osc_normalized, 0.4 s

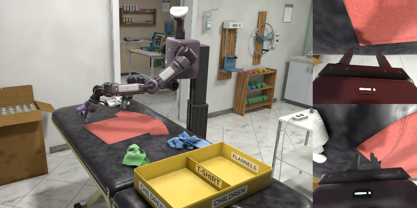R 454 -116 883, 32 15 -94, -41 91 0, 32. L 737 119 893, 47 9 -88, -18 98 0, 71. Base. Camera 716 1945 1576, -23 -92 -31, -97 24 2

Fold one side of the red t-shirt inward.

[0.035, 0.004, -0.145, -0.032, 0.072, 0.007, 0.42, 0.039, 0.007, -0.205, 0.003, -0.010, 0.001, 0.44, 0.000, 0.000, 0.000]
